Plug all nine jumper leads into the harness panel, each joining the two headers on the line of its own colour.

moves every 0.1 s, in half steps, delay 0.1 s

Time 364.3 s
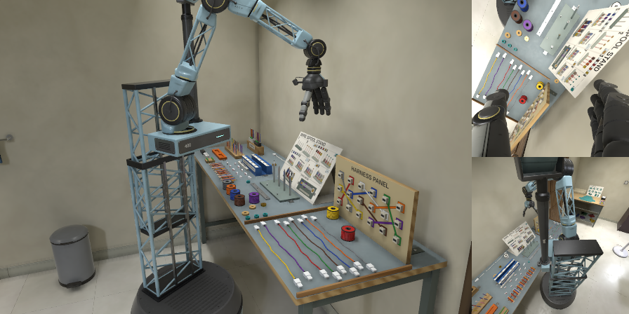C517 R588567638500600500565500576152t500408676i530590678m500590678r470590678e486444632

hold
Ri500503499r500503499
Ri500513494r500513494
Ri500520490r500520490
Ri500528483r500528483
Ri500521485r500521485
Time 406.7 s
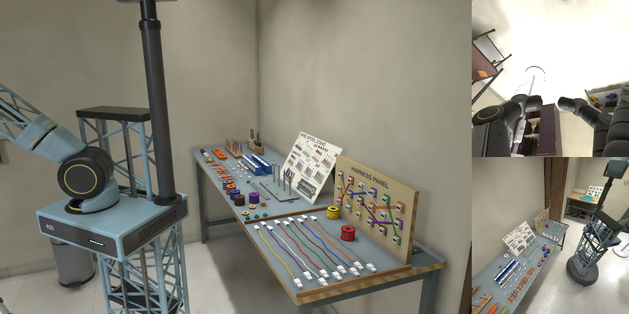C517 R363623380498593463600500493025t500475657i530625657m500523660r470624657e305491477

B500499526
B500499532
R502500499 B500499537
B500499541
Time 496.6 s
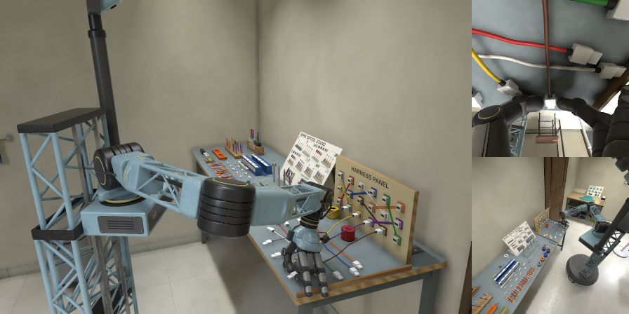C517 R546677495471594481539493408019t500477656i530625657m500520660r470624657e497578422

R503510497t500502502m500495500
Rt500498502m500500501
Rt500506498i500498501m500486492r500497503
Rt500516492i500495504m500473481r500493506
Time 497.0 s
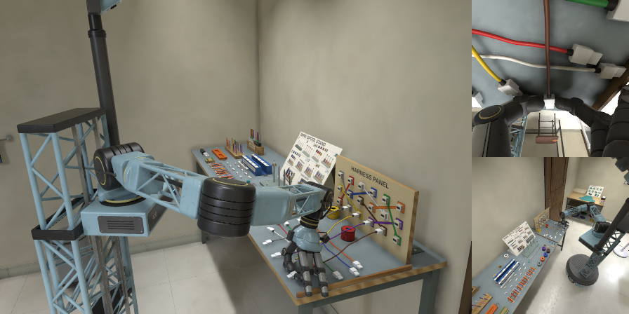C517 R546677495471594481539493408016t500478656i530624657m500517660r470624657e497578422

R503508497t500523487i500493506m500464471r500493506
R503502497i500492506m500466474r500492506
R501490497t500524487i500492506m500464473r500492506
R499476498i500492506m500464472r500492506e497490497
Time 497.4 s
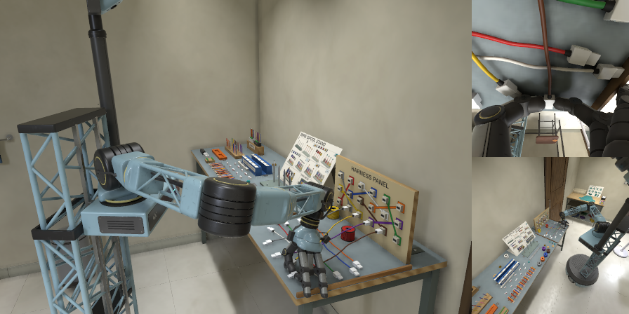C517 R546677495471594480538492408011t500480655i530619662m500515659r470616664e497578422

R498460501i500492506m500463471r500492505
R500456500t500521487i500492505m500464472r500492505
R500460500t500518489i500492505m500468476r500492505
R500470500t500515492i500492505m500472481r500492505e494486496
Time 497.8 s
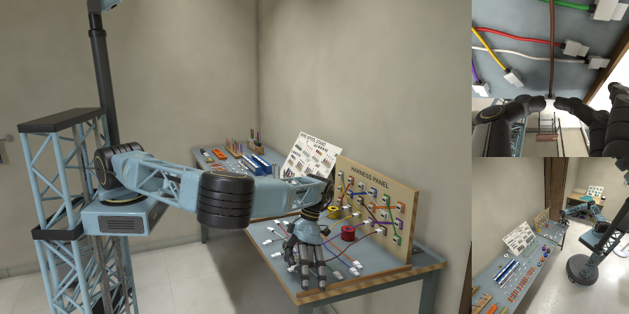C517 R546668495471594480538492408011t500481656i530608669m500515660r470605672e497572422

R500482500t500512493i500492505m500477485r500491505
R500494500t500509496i500492504m500481489r500494503
Ri500492504r500498501
hold
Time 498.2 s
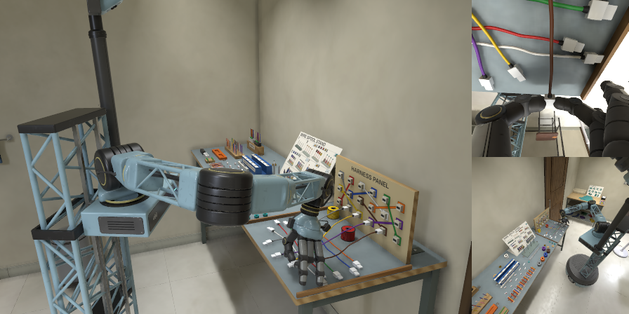C517 R546666495471594480538492408011t500480656i530599674m500515660r470597676e496571421

Rt500510495i500495502
Ri500508496r500508495
Ri500523486r500520487
Ri500524485r500523485
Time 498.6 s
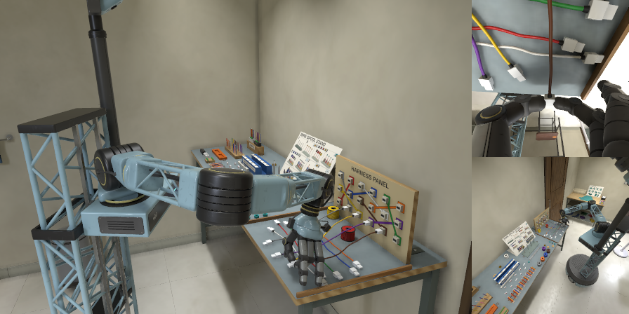C517 R546666495471594480538492408012t500480656i530604672m500515660r470606671e496571422

Ri500522484r500521484
hold
hold
hold
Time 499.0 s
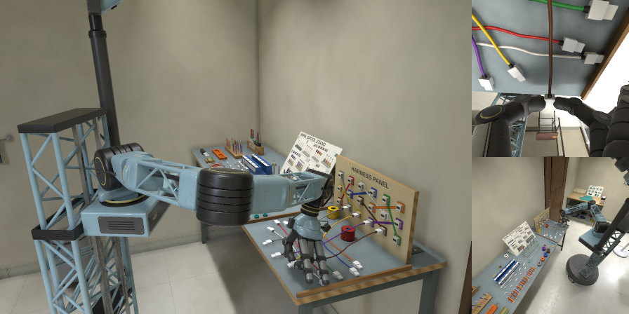C517 R546666495471594480538492408012t500480656i530626656m500515660r470626655e496571422

hold
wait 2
R508484505499494503500
R521466509500484504500
R536444521499468509500e537472542
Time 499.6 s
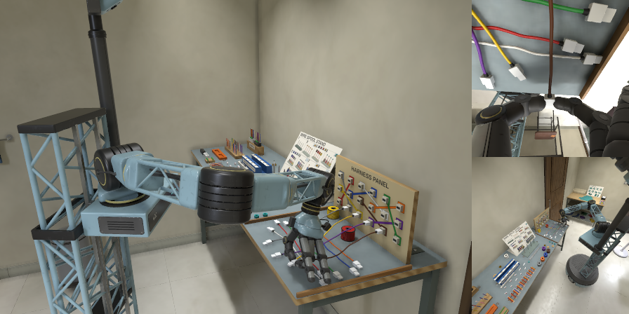C517 R548662496471593478543493410012t500480656i530626656m500515660r470626655e498569424

R546432528496454512500e549468558
R555436539495438510500e553464568
R559448549498424505500e548466567
R556460552498418501500e539468560
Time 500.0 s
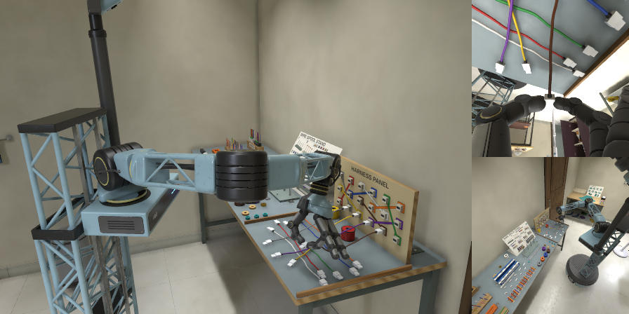C517 R559650503477591465577496437012t500480656i530626656m500515660r470626655e508562436

R554466555497416499500e533470554
R553472557499416498500e526474546
R553472562499416498500e518474536
R550476565501418497500e514478531
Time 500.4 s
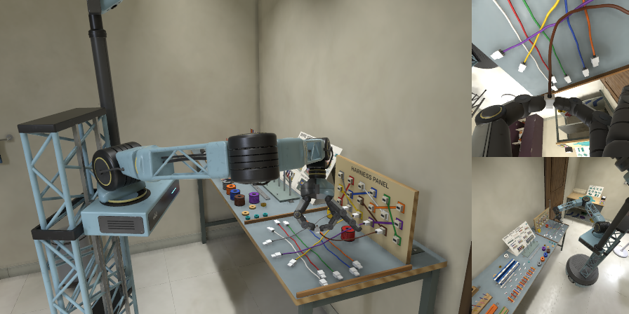C517 R571643515501590457600496493012t500480656i530626656m500515660r470626655e514557447

R548478572501418497500e513482529
R547480576501420497500e512486526
R546482579501420497500e508486521
R545482581501420497500e506490515
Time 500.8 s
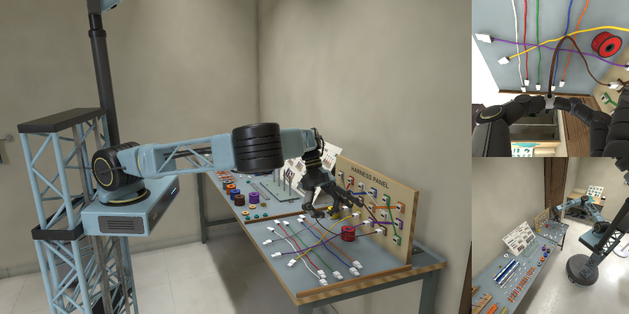C517 R581639529522590463590496543012t500480656i530626656m500515660r470626655e516554451

R544482580502418499500e505502509
R545486575502418499500e502508499
R545492571504418500500e498504494
R540498562505420502500e491472499
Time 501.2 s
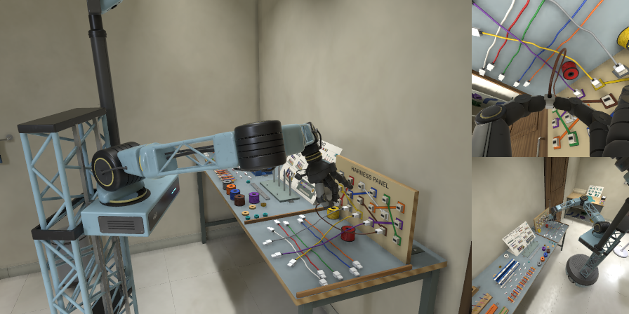C517 R592636548539591485544496590012t500480656i530626656m500515660r470626655e518553455

R537502553503422503500e486438509
R536504544503428503500e488440515
R538508539503434503500e498484507
R543516535504442505500e511532502
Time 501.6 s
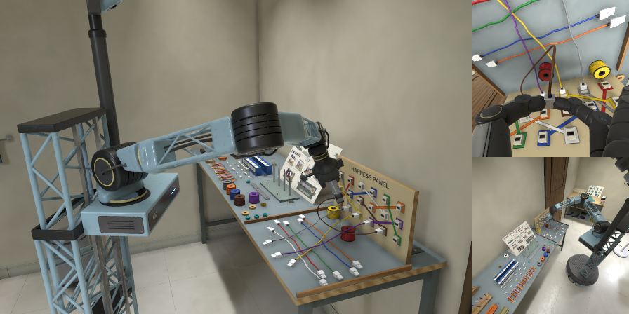C517 R600636559538592506492497600012t500480656i530626656m500515660r470626655e517544458

R553528534503454503500e523556511
R561536533501466502500e529558526
R551534524500482500500e525548527
R535524513
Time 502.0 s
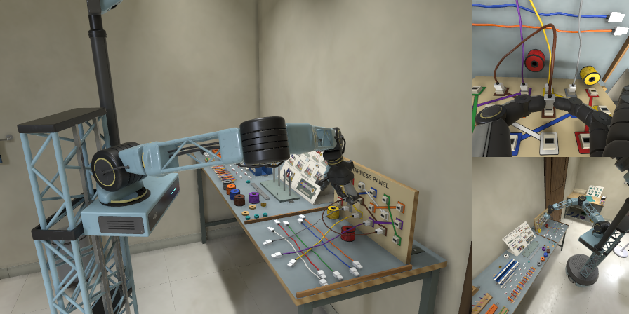C517 R611643566532593516466496594012t500480656i530626656m500515660r470626655e522555463

R518510504
R507504502
hold
hold
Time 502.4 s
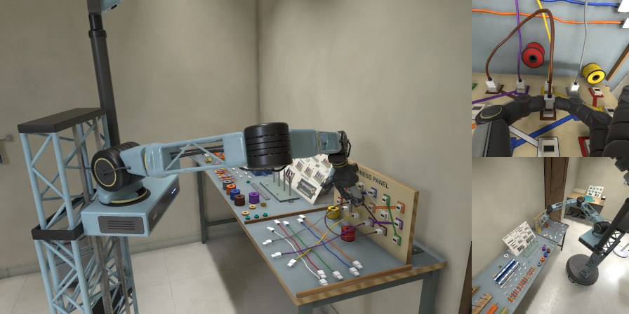C517 R614645567533593516467496594012t500480656i530626656m500515660r470626655e523556464

hold
hold
R503498501501502497500
R507498502
R510500503
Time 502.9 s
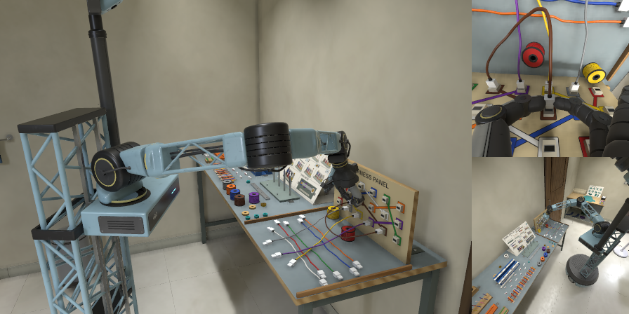C517 R614644566534593516467496594012t500480656i530626656m500515660r470626655e523556464

R510502505499500498500
R510502503
R509502501
R509504501
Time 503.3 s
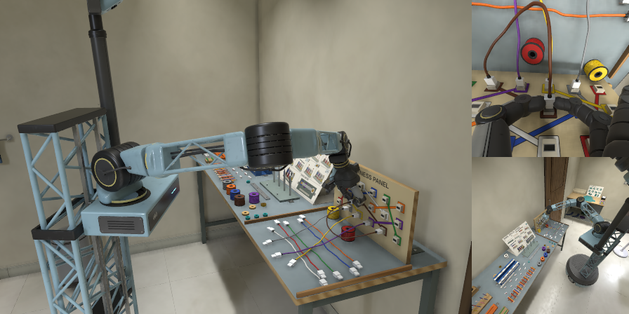C517 R616645567535592516468496595012t500480656i530626656m500515660r470626655e524557466

R510504503500498500500
R512500504500496500500
R514500503500496500500
R514500503500496500500
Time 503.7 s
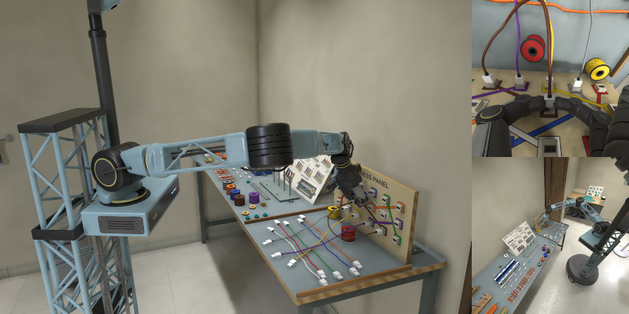C517 R618645568534592516466496594012t500480656i530626656m500515660r470626655e525558467

R514500503
R513500501r500499501
R511500502
hold
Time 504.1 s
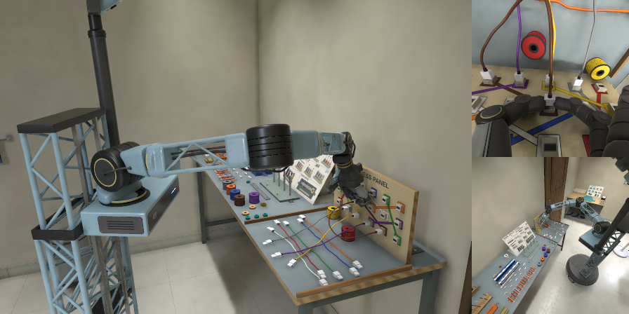C517 R619645568534592517463497593012t500480656i530626656m500515660r470626655e525558468

hold
R509500501t500505498m500490495r500500499e504508505
R506500500t500499500m500499500r500500499
R504500499m500499500r500501500
R499502498t500499500m500500499r500499501
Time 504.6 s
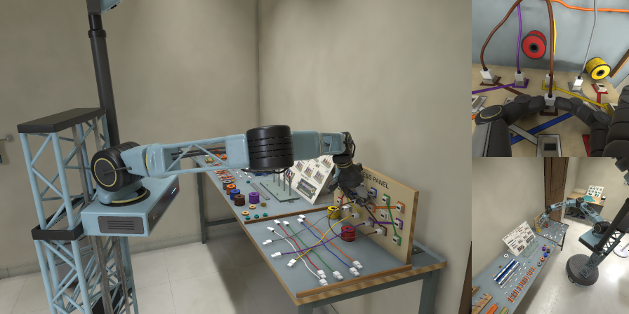C517 R619645568535592517463497593014t500479656i530626656m500517661r470627654e525559467

R488504496t500499500m500500499r500497503
R476508494501504502500t500499500r500499502
R469508492501504502500t500496500m500502500r500501500
R471504491500504500500r500501499e491494482
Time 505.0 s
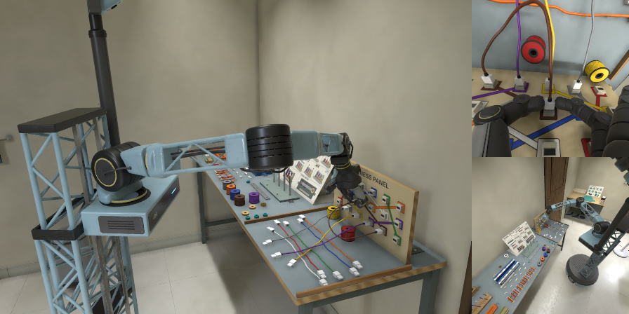C517 R615646567534592517465496594017t500478656i530626656m500518660r470626655e524557465

R483502494m500503500
Rt500500501i500499501m500503500r500499501
Rt500501501r500503497
Rr500503497
